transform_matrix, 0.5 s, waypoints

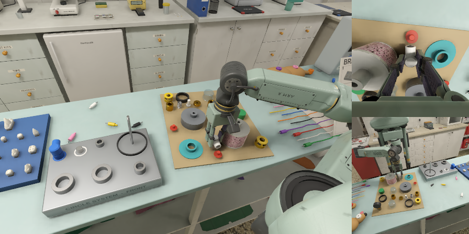R 561 -24 45, 0 0 -100, 2 100 0, 27. Base. Camera 192 255 558, 68 -24 -69, -28 -96 5
matrix: -1.000 0.017 0.000 0.561 0.017 1.000 0.005 -0.024 0.000 0.005 -1.000 0.045; gripper: 0.027
base: 0.000 0.000 0.000

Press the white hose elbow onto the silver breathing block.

matrix: -1.000 0.017 0.000 0.561 0.017 1.000 0.004 -0.024 0.000 0.004 -1.000 0.081; gripper: 0.016
